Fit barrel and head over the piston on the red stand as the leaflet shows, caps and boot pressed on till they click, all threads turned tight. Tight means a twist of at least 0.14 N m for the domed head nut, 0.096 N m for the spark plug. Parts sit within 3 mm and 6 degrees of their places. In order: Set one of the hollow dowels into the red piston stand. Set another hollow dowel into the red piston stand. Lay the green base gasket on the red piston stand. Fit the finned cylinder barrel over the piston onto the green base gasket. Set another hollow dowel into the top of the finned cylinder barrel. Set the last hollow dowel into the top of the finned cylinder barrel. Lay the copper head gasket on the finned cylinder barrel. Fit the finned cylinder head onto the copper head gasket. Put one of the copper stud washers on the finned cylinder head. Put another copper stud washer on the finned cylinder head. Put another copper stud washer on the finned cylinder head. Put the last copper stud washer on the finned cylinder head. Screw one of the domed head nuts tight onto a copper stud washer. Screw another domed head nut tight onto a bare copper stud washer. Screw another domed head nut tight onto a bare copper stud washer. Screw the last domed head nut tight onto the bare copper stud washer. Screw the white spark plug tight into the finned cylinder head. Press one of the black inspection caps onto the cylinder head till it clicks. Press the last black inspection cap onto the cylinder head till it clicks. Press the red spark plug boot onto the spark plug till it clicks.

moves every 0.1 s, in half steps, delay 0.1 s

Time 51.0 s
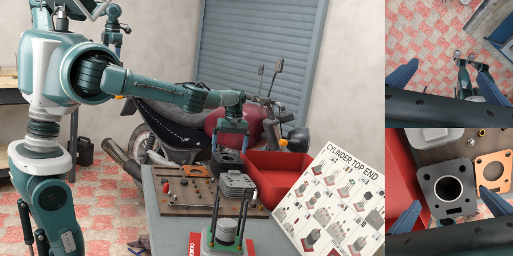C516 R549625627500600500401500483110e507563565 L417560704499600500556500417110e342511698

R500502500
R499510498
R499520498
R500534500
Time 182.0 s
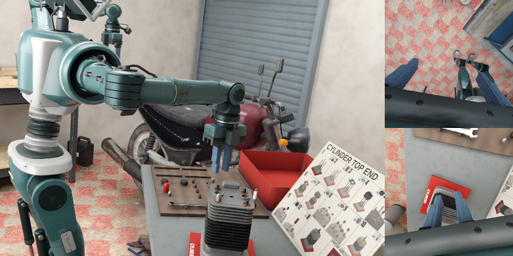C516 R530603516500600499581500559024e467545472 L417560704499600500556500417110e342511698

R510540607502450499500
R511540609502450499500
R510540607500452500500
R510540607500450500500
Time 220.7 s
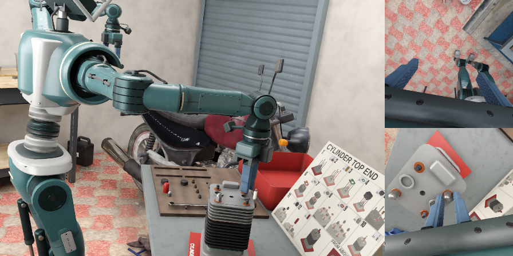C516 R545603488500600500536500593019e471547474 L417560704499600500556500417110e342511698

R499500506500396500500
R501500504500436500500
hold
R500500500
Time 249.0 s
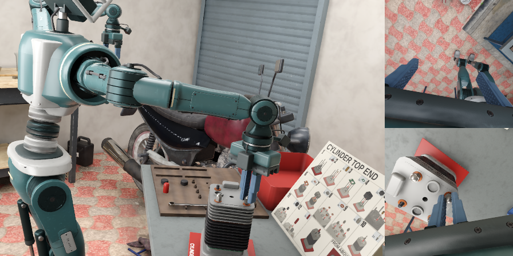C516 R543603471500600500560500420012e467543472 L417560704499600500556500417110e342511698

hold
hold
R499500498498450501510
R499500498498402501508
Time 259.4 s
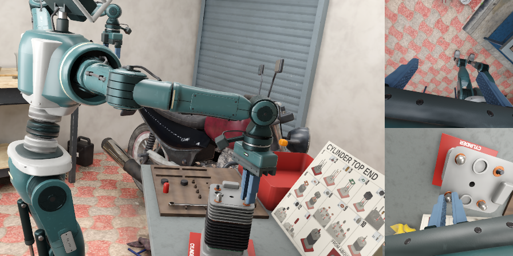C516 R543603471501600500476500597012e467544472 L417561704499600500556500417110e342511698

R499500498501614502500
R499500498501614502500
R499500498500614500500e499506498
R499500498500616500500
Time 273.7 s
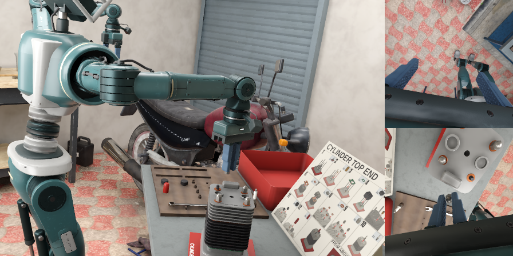C516 R531595496501600500431500427012e460541470 L417560704500600500556500417110e342511698

R474512447498464501500
R485516474500484500500
R494512489
hold
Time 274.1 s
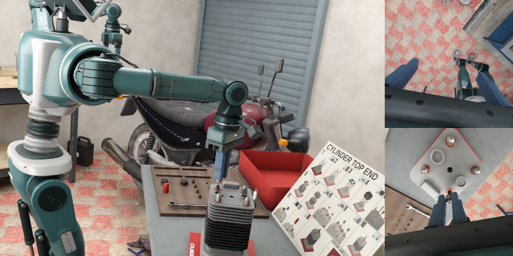C516 R527598488500600500445500417012e455539468 L417561704500600500556500417110e342511698

hold
hold
R500506500
R502510499
R502512499
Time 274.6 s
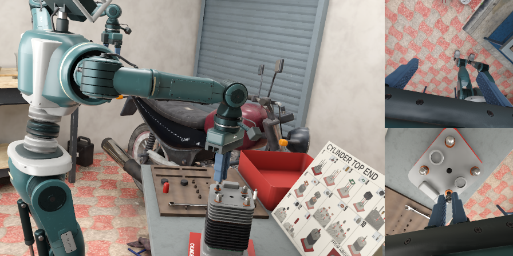C516 R528599488500600500445500417012e455539468 L417561704500600500556500417110e342511698

R500512500
R500510500
R500508500
R500504500
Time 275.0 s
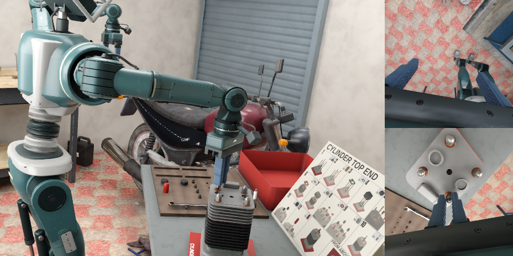C516 R528601488500600500445500417012e455539468 L417561704500600500556500417110e342511698

hold
hold
R499502498501546502500
R498502497501592502500
R498502497500608500500
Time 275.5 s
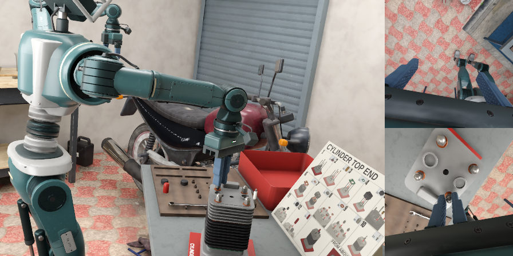C516 R527601488500600500420500439012e455539468 L417561704500600500556500417110e342511698

R496502498500608500500e497498500
R496502498500608500500
R496502498500610500500
R494502499500610500500e497498500
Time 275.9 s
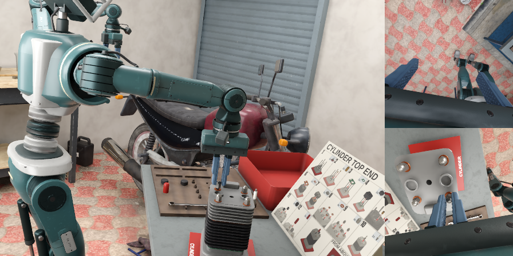C516 R527601488500600500401500517012e454537468 L417561704500600500556500417110e342511698

R496502501500610500500
R496502501500608500500
R497502502500608500500
R497502502500608500500
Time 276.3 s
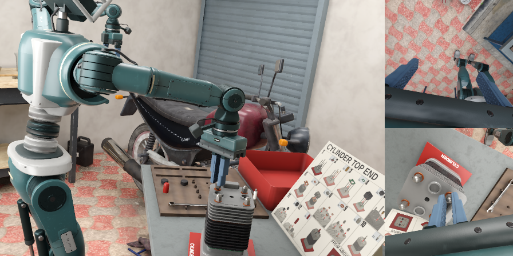C516 R526601488500600500445500584012e454536468 L417561704500600500556500417110e342511698

R497502502500608500500e500500500
R498502504500610500500
R498502504501602502500
R500502503501564502500
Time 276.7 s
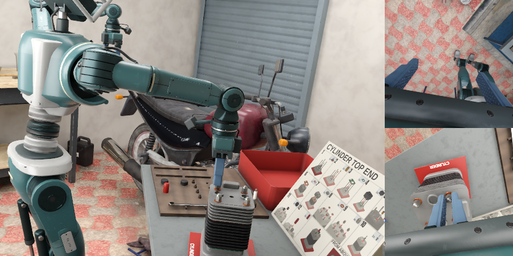C516 R526601489500600500523500597012e454535469 L417561704499600500556500417110e342511698

R498502501
hold
hold
R497504500500454500510
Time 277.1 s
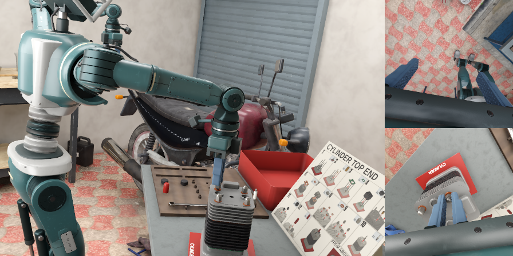C516 R526601489500600500532500595012e454535469 L417561704499600500556500417110e342511698

R498506497500406500507
R500504497500390500500e502510499
R502500496500390500500
R502500496500390500500
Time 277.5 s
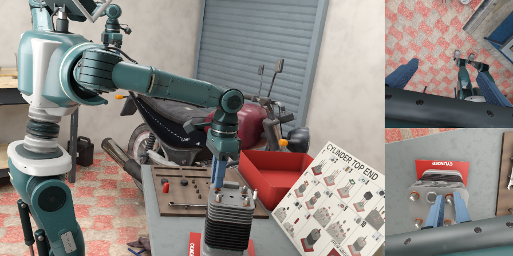C516 R526602488500600500458500591019e454536469 L417561704499600500556500417110e342511698

R502500496498390501500e502508499
R503500498498388501500
R504500499500388500500
R504500499500390500500
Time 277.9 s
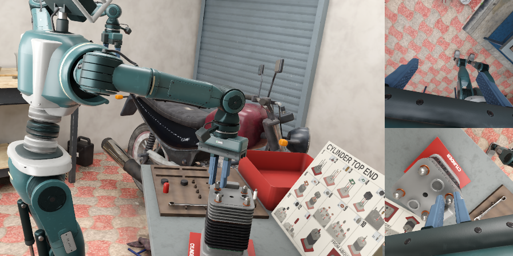C516 R526602488500600499408500539019e454537468 L417560704500600500556500417110e342511698

R504500499500398500500e502510499
R502500499500436500500
R500500500500478500500
R500500500500496500500
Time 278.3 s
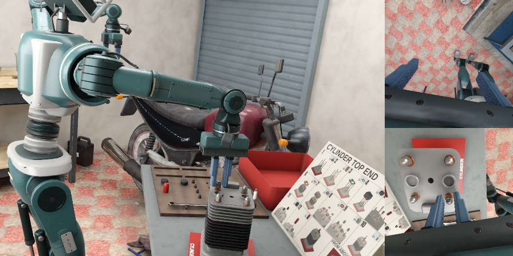C516 R527602488500600500402500480019e454538468 L417560704499600500556500417110e342511698

hold
hold
R500500500500504500481
R500500500500516500500
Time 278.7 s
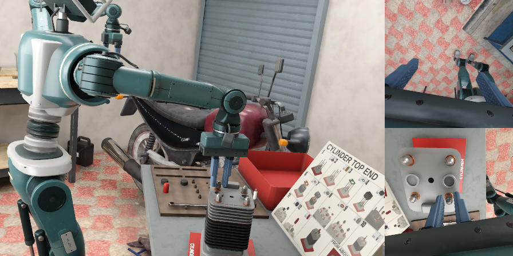C516 R527602488500600500402500480019e454538468 L417560704500600500556500417110e342511698

R497500500500552500500
R496500501500588500500
R496500501500606500500e497498500
R496500501500610500500
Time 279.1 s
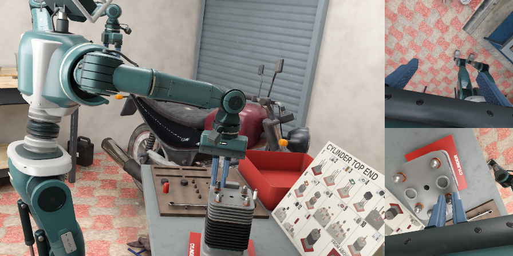C516 R527602488500600500407500537012e454537468 L417561704499600500556500417110e342511698

R497500502500608500500
R497500502500608500500
R498500504500610500500e500498500
R498500504500610500500
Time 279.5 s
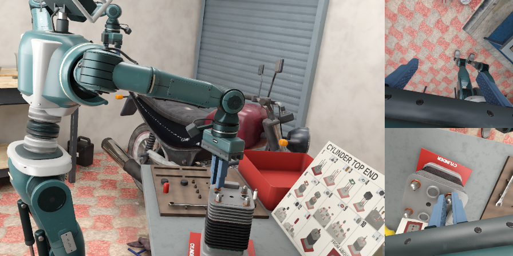C516 R526602488500600499464500593012e454536469 L417560704500600500556500417110e342511698

R498500504502608499500
R500500503502602499500
R500500503500564500500
hold
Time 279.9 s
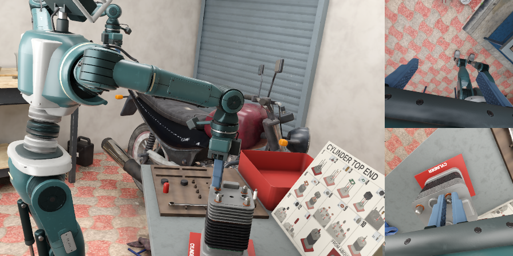C516 R526602489500600500531500595012e454534469 L417561704499600500556500417110e342511698

hold
hold
R499500498500454500510e498512497
R499500496500408500507
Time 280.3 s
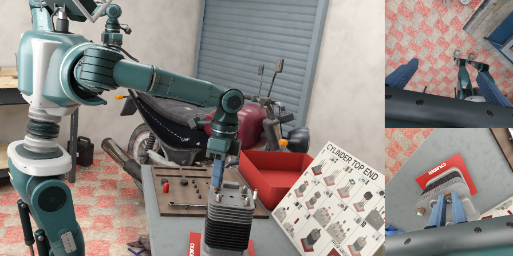C516 R526602489500600500528500596012e454534469 L417561704499600500556500417110e342511698

R499500496500390500500
R500500497498390501500
R503500498498390501500
R503500498500390500500e502510499
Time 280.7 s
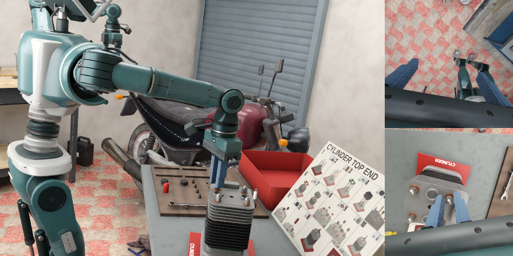C516 R526602488500600499440500580019e454536469 L417561704500600500556500417110e342511698

R503500498500390500500
R503500498500388500500
R503500498500390500500
R504500499500396500500e502508499
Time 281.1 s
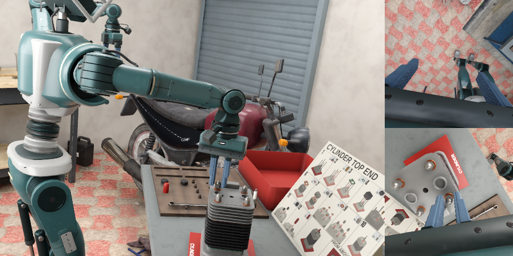C516 R527602488500600500400500509019e454537468 L417560704500600500556500417110e342511698

R503500500500436500500
R500500500500478500500
hold
hold
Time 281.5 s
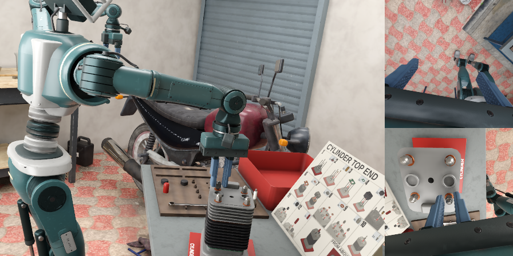C516 R527602488500600500402500480019e454538468 L417560704500600500556500417110e342511698

R500500500500504500481
R500500500500514500500
R497500500500552500500
R496500501500590500500
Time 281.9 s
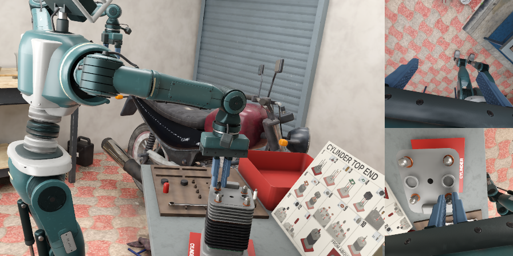C516 R527602488500600500401500490013e454538468 L417561704499600500556500417110e342511698

R496500501500604500500e497498500
R496500501500608500500
R497500502500610500500
R497500502500608500500e500498500
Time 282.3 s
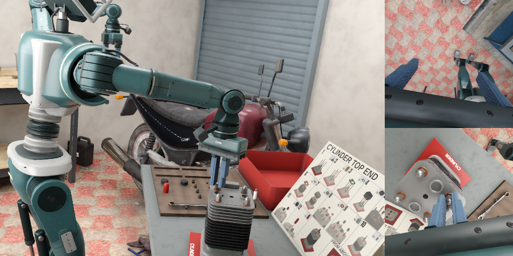C516 R526603488500600499430500571012e454536469 L417561704499600500556500417110e342511698

R497500502500608500500
R498500504502608499500
R498500504502610499500
R500500503500602500500
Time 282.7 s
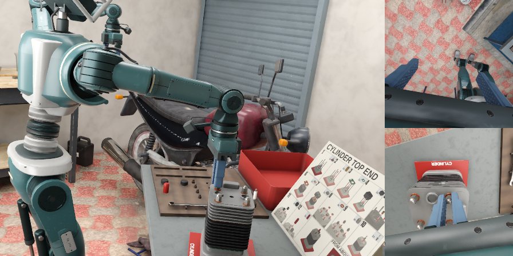C516 R526603489500600500504500600012e454535469 L417561704499600500556500417110e342511698

R500500503501564502500e503502500
hold
hold
R500500500500500500500
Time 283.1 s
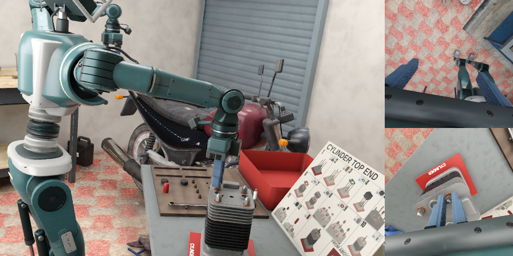C516 R526603489500600500532500595012e454535469 L417561704499600500556500417110e342511698

hold
R500500500500492500510
R499500498500454500507
R498500497500412500500
R500498497500392500500
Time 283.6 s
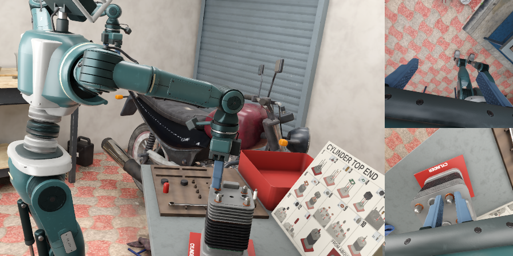C516 R526603489500600500498500600022e454535469 L417561704500600500556500417110e342511698

R502498496500390500500e502508499
R502500496500388500500
R502502496500390500500
R503500498500390500500e502510499
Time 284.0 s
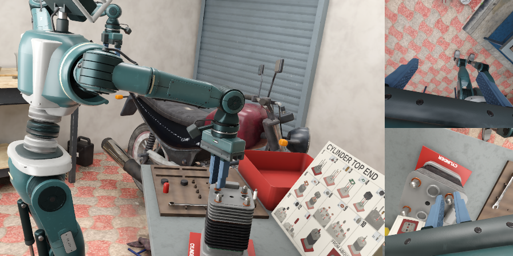C516 R526603488500600500424500565019e454536468 L417560704500600500556500417110e342511698

R504500499500390500500
R504500499499388498500
R503500498499398498500
R502500499500436500500
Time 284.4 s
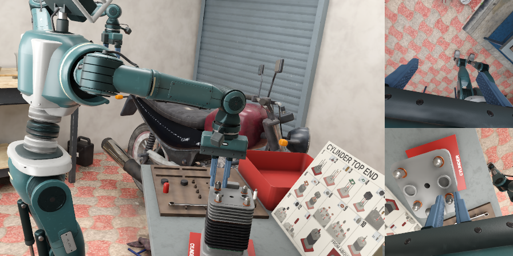C516 R527603488500600500400500499019e454538468 L417560704499600500556500417110e342511698

hold
hold
hold
R500500500500504500481
